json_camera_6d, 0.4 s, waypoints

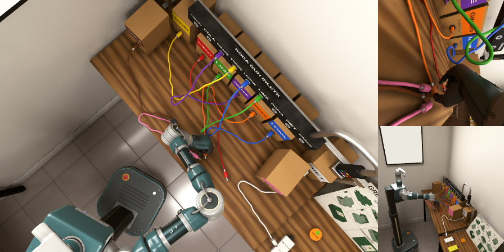R 76 116 1301, 26 64 72, 94 -35 -3, 15, tips 15 26 125, 15 68 126, 6 43 74, -10 40 66, -21 39 60. Base. Camera 1338, 1 -9 -100
{"arm": {"position": [0.076, 0.116, 1.301], "rotation": [-0.231, -0.683, 0.693, 0.938, -0.346, -0.028], "gripper": 0.015, "thumb": [0.015, 0.026, 0.125], "index": [0.015, 0.068, 0.126], "middle": [0.006, 0.043, 0.074], "ring": [-0.010, 0.040, 0.066], "little": [-0.021, 0.039, 0.060]}, "base": [0.000, 0.000, 0.000]}

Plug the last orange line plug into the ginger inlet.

{"arm": {"position": [0.078, 0.114, 1.319], "rotation": [-0.237, -0.686, 0.688, 0.936, -0.352, -0.028], "gripper": 0.014, "thumb": [0.015, 0.027, 0.125], "index": [0.015, 0.067, 0.126], "middle": [0.006, 0.044, 0.074], "ring": [-0.010, 0.040, 0.065], "little": [-0.022, 0.039, 0.059]}, "base": [0.000, 0.000, 0.000]}
